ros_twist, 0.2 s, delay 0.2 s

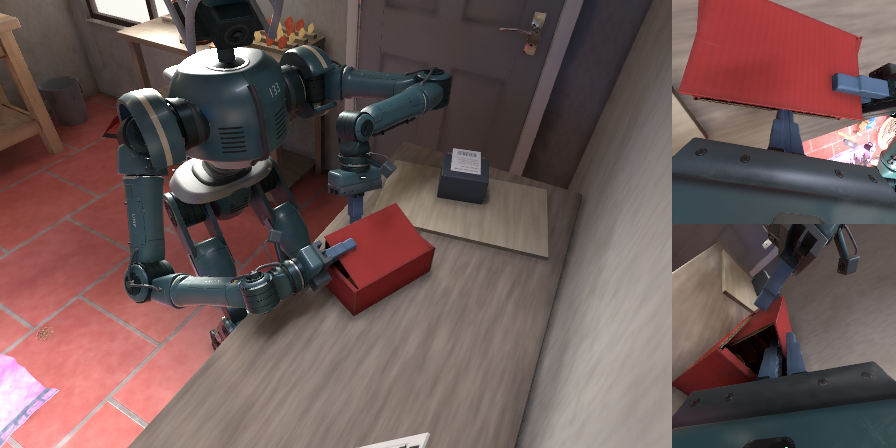R 468 -7 106, 4 100 -1, 39 0 92, 8. L 417 58 103, 29 -20 -94, -10 -98 17, 0. Base. Camera 947 -454 742, -57 49 -66, 64 77 2

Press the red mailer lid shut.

right_twist: {linear: {x: 0.000, y: 0.000, z: 0.000}, angular: {x: 0.00, y: 0.00, z: 0.00}}
right_gripper: {position: 0.006}
left_twist: {linear: {x: 0.096, y: 0.018, z: 0.042}, angular: {x: 0.00, y: 0.00, z: 0.00}}
left_gripper: {position: 0.001}
cmd_vel: {linear: {x: 0.000, y: 0.000}, angular: {z: 0.00}}
